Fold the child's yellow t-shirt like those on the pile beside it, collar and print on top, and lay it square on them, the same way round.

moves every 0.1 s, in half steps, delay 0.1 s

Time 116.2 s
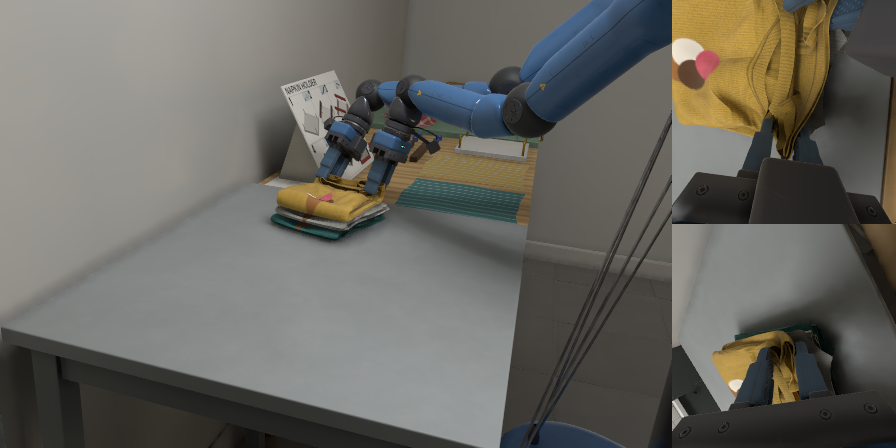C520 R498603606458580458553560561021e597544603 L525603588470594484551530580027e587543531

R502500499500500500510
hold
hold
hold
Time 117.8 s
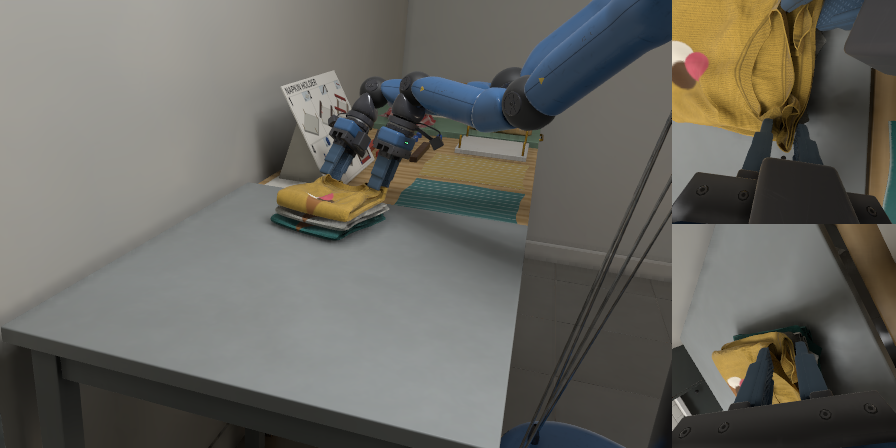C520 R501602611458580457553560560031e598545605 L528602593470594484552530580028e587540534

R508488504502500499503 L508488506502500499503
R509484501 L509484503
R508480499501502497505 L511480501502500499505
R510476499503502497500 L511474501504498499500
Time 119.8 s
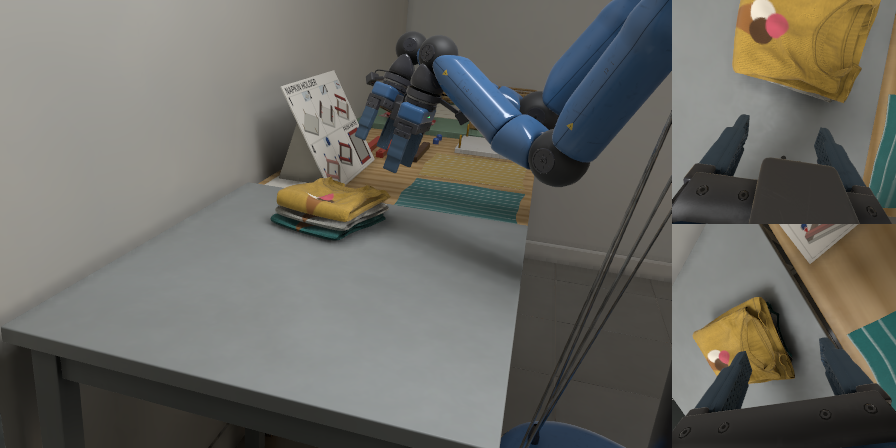C520 R525582618466592482562536570083e612556599 L535582566475597503541508591084e596559510

R539496509507502496504 L498496442504494499503
R539496509509502495500 L496496442504494499500
R536496507508502498503 L496498442504494499503
R538498507508502498500 L496498442504494499500
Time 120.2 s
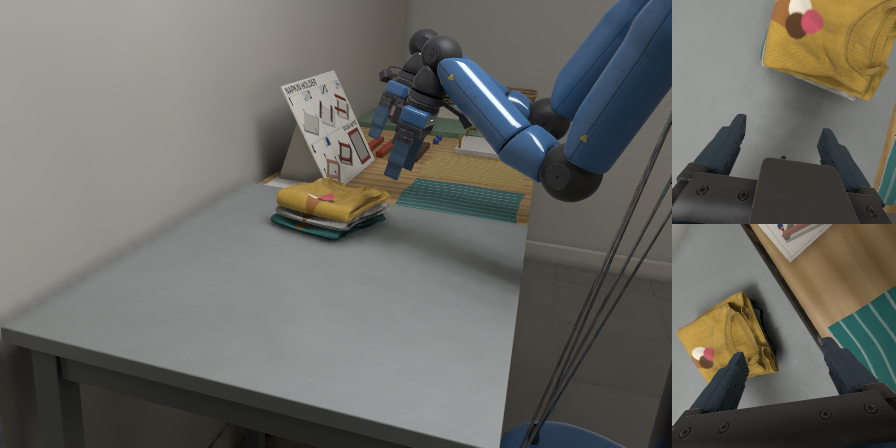C520 R533581620468594488564531571090e617559598 L534581553476597505537504593090e598562502

R540498506508502498500 L495496441502494499503
R541498504507504496500 L495498441502496499500
R541498504505504496504 L496500441503496501500
R541500504506502498500 L494498441503494501500
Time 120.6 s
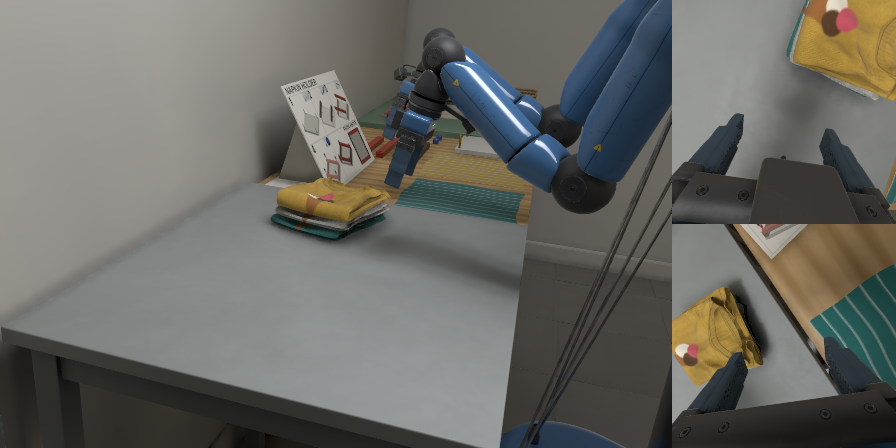C520 R542580621470595494566525571094e623562596 L533581540476597507533501594093e601565495

R535500503506502498500 L494498449502494499500
R520500502 L497500472
R506500500 L499500492
hold
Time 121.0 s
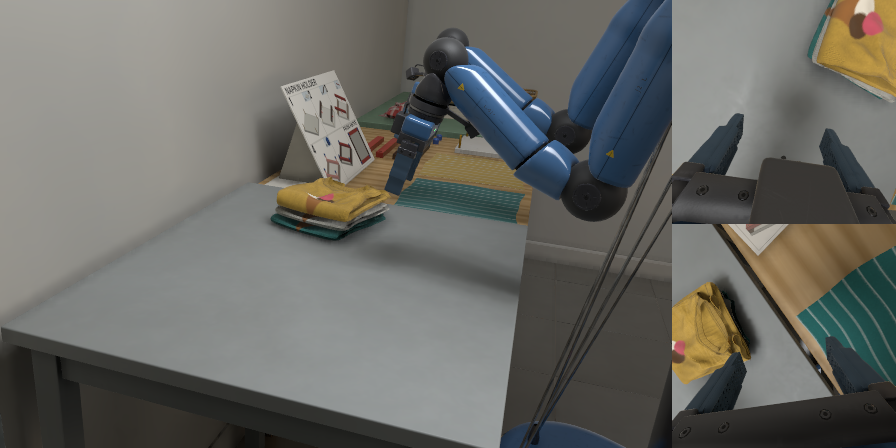C520 R548580622471596497567523571094e628564594 L532581531476597508531500595093e604566490

hold
hold
hold
hold
hold
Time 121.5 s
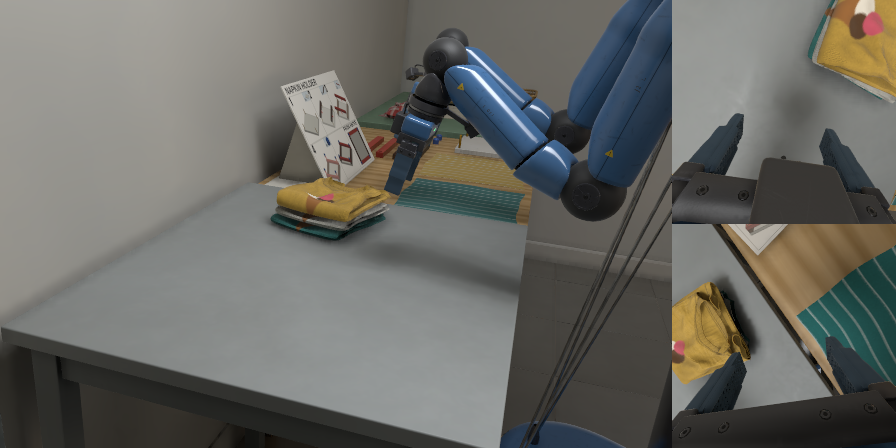C520 R548581622471596497567523571094e628564594 L532581531476597507531500595093e604566490

hold
hold
hold
hold
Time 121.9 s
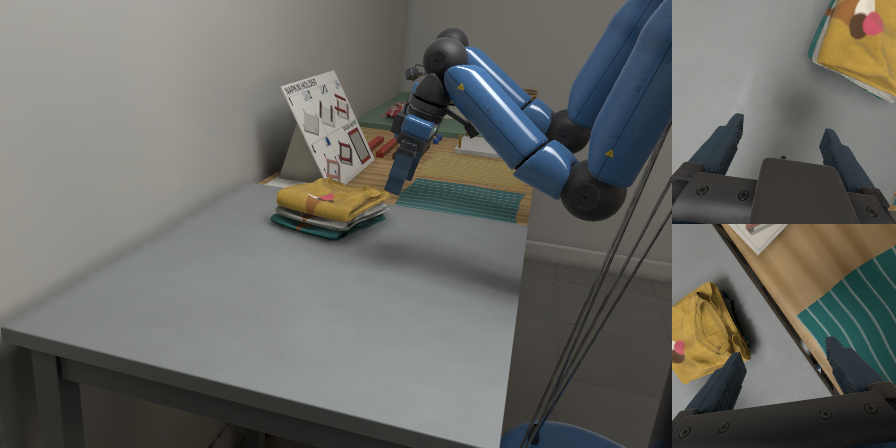C520 R548581622471596497567523571094e628564594 L532581531476597507530500595093e604566490

hold
hold
hold
hold
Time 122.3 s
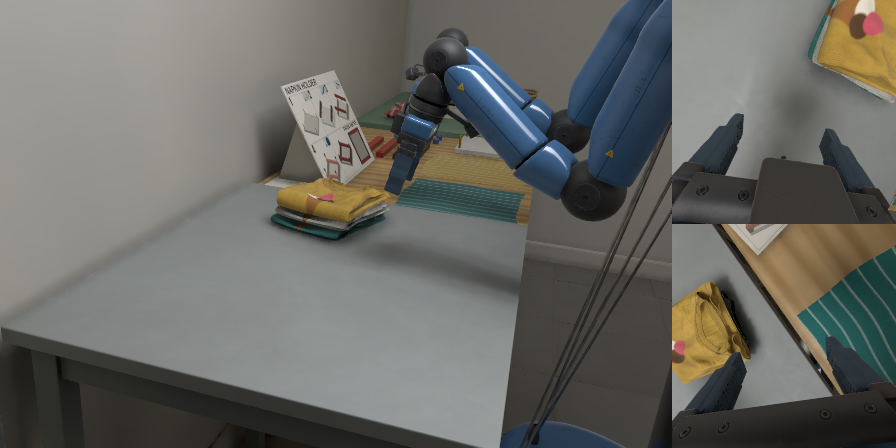C520 R548580622471596497567523571094e628564594 L532581531476597507530500595093e604566490

done
